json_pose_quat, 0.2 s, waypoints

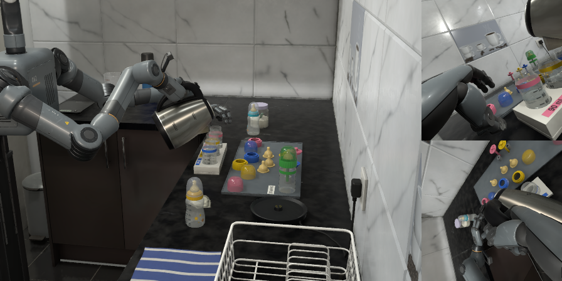R 561 249 296, 6 99 -10, 63 -12 -77, 0, tips 38 73 97, 23 39 103, 6 35 70, -13 34 64. L 692 427 86, 50 -50 -71, -67 29 -68, 68, tips 16 -4 123, 27 -88 125, 6 -89 125, -13 -40 67. Base. Camera 837 -1664 727, -8 94 -32, 100 8 -1
{"right": {"position": [0.561, 0.249, 0.296], "rotation": [0.625, -0.705, -0.227, -0.246], "gripper": 0.000, "thumb": [0.038, 0.073, 0.097], "index": [0.023, 0.039, 0.103], "middle": [0.006, 0.035, 0.070], "ring": [-0.013, 0.034, 0.064]}, "left": {"position": [0.692, 0.427, 0.086], "rotation": [0.099, -0.466, 0.798, -0.369], "gripper": 0.068, "thumb": [0.016, -0.004, 0.123], "index": [0.027, -0.088, 0.125], "middle": [0.006, -0.089, 0.125], "ring": [-0.013, -0.040, 0.067]}, "base": [0.000, 0.000, 0.000]}

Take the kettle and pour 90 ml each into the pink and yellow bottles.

{"right": {"position": [0.559, 0.249, 0.299], "rotation": [0.619, -0.711, -0.229, -0.243], "thumb": [0.035, 0.084, 0.084], "index": [0.022, 0.032, 0.098], "middle": [0.006, 0.037, 0.068], "ring": [-0.013, 0.035, 0.058]}, "left": {"position": [0.691, 0.427, 0.087], "rotation": [0.100, -0.466, 0.798, -0.369], "thumb": [0.016, -0.004, 0.124], "index": [0.028, -0.089, 0.125], "ring": [-0.013, -0.040, 0.066]}}
